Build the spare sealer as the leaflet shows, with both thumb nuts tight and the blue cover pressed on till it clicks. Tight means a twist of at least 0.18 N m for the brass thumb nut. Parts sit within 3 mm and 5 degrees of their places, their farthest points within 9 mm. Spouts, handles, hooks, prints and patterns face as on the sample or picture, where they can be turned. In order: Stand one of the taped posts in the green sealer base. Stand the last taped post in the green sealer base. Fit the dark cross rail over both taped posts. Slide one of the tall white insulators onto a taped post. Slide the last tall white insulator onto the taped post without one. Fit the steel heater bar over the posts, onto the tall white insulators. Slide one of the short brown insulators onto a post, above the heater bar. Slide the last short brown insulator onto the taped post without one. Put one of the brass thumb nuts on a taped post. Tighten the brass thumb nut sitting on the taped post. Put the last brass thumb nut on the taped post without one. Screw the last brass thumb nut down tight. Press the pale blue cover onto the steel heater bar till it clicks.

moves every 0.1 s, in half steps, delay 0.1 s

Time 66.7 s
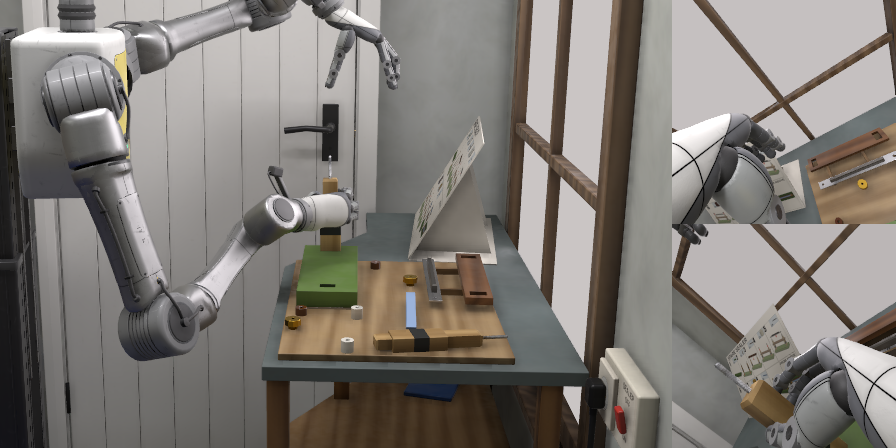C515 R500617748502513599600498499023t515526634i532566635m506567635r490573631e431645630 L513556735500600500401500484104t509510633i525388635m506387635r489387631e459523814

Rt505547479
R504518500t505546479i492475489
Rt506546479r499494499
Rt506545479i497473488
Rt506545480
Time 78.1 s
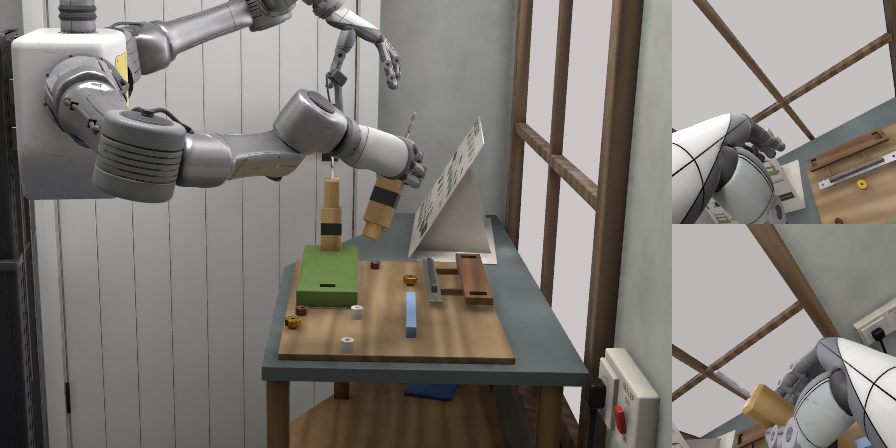C515 R527581661522535591592523468024t514525634i525565636m506566636r489573631e440564553 L514556734500600500401500484104t509510633i525388635m506387635r489387631e459523814

R442540555528478478500t503532489
R442542555528478478500t503532489
R444544555526480479500t503532489
R441548560524482481500t503532489
R439556562520484485500t503532489
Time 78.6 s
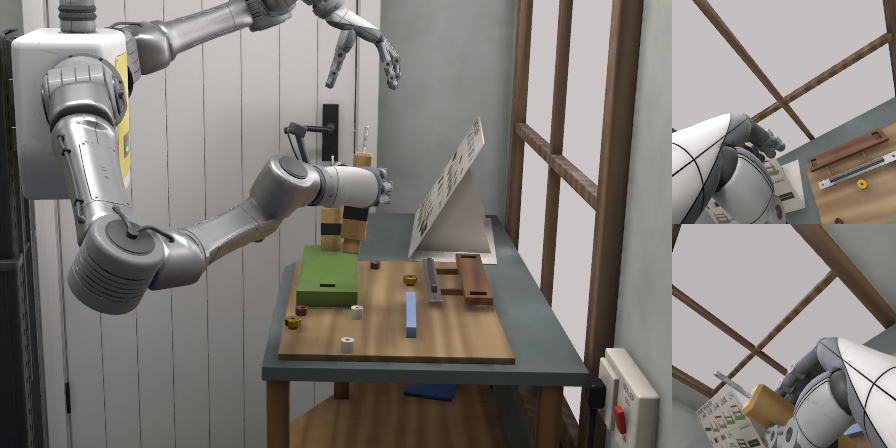C515 R512590675509510599599510490024t514525634i525565636m506566636r489573631e429601561 L514556734500600500401500484104t509510633i525388635m506387635r489387631e459523814

R443564557513488490500t503532490
R453566546505494495500t503532490
R471556528t503532489
R487540512t503532489
R496522502t503532489
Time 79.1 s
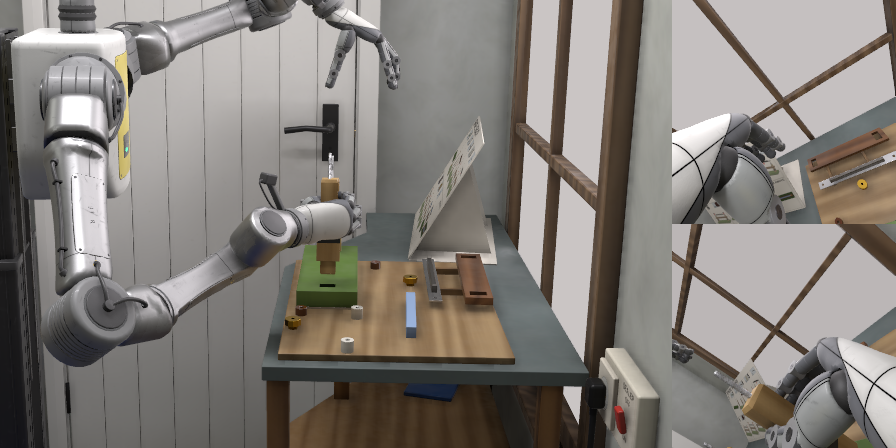C515 R500605687502500600600503498024t514525634i525565636m506566636r489573631e416624575 L513556735500600500401500484104t509510633i525388635m506387635r489387631e459523814

Rt503532490
Rt503532490
Rt503532490
Rt503532489
R498506500498500498500t503532489
R498510500t503532490
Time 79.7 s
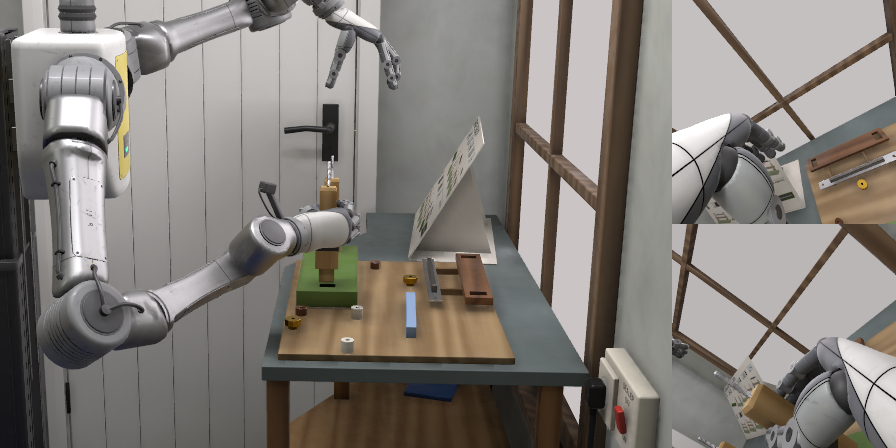C515 R500608687502500600600503498024t514525634i525565636m506566636r489573631e415625576 L514556735500600500401500484104t509510633i525388635m506387635r489387631e459523814

R498512500498500498500t503532490
R498512500t503532490
R498514500t503532490
R498514500t503532490
R498510502t503532490
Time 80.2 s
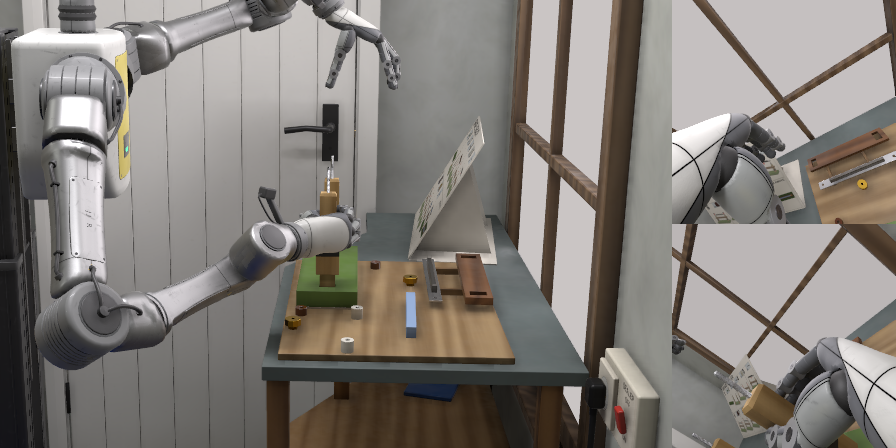C515 R500610687502501600600502498024t514525634i525565636m506566636r489573631e414626576 L514556734500600500401500484104t509510633i525388635m506387635r489387631e459523814

Rt503532490r499497499
Rt503532490m499487494
Rt503532490
R500510498t504537487i497480492m499486494r500496499
R500518498t505544482i496476489m500484492r500495499
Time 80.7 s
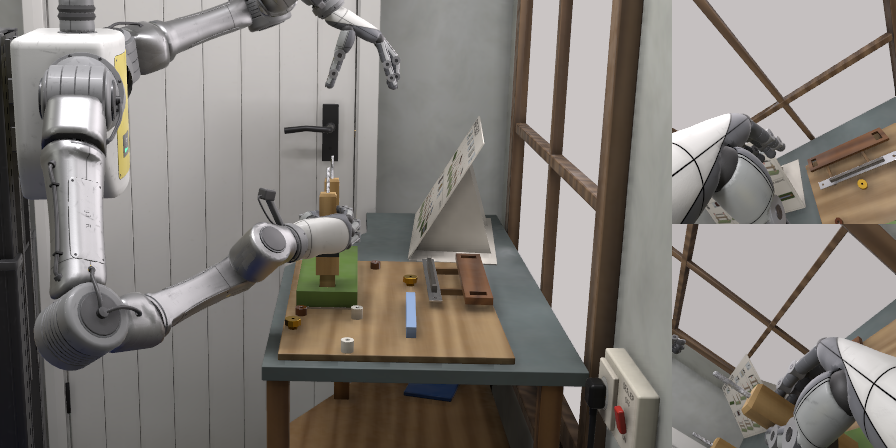C515 R500611688501501600600501499024t514525634i525565636m506566636r488573631e414626577 L513556735500600500401500484104t509510633i525388635m506387635r489387631e459523814

R498526500t505545481m500483492
R498530500t505545481i499475489
R498530500t505545481r500495499
R498530500t505545481
R498530500t504545481i503475489
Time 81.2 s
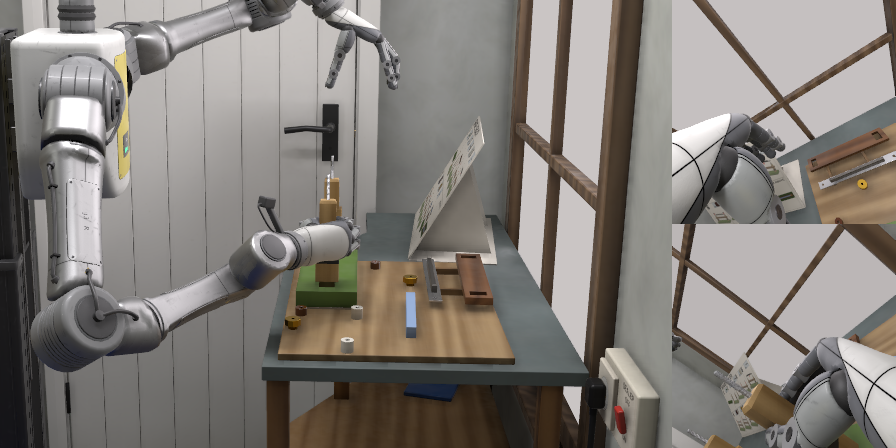C515 R500614687501501600600501499024t514525634i518565635m507565635r488572631e412628578 L513556735500600500401500484104t509510633i525388635m506387635r489387631e459523814

Rt504545481
Rt504545481
Rt504546481i494478490
Rt504546481i492479491
R502512500t505546480
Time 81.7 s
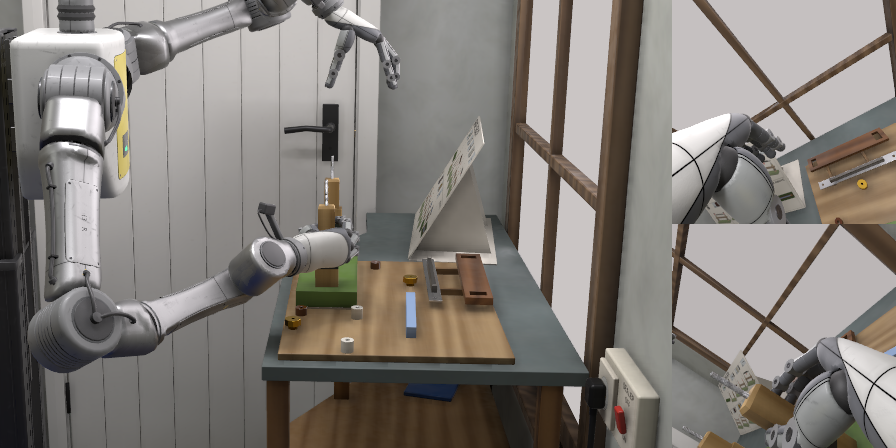C515 R500617687501501600600502499023t514525634i530563635m508565635r489572631e411628579 L513556734500600500401500484104t509510633i525388635m506387635r489387631e459523814

R504514500t505546480i492479490r500494498
R506518499t505546481i493478490
R506518499t505545480i494477489
Rt506546480i496475488m498485493
Rt506546480r500495499
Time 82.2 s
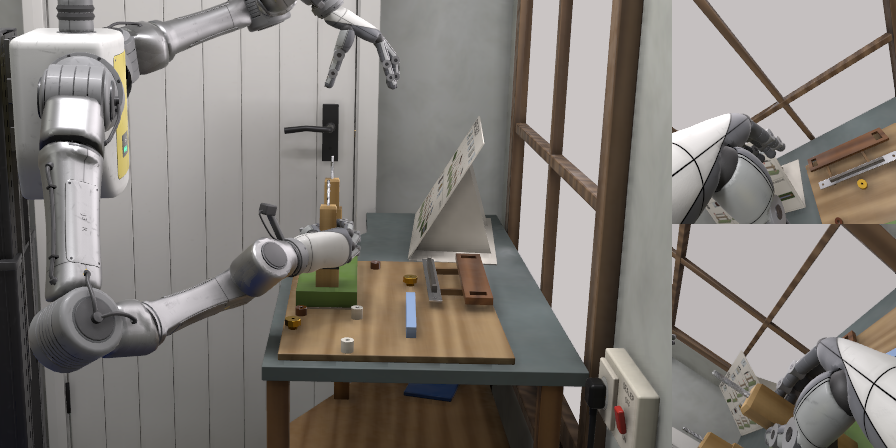C515 R500617687501500600600502499024t514525634i524565635m508565636r488572631e411628579 L513555735500600500401500484104t509510633i525388635m506387635r489387631e459523814

Rt506546480
Rt506546480i493477489
R502504500t506547480m498487494r500495499
R502498500t504536488i492482492m498490495r500496499
Rt501513498i499494498m500496499r500499500
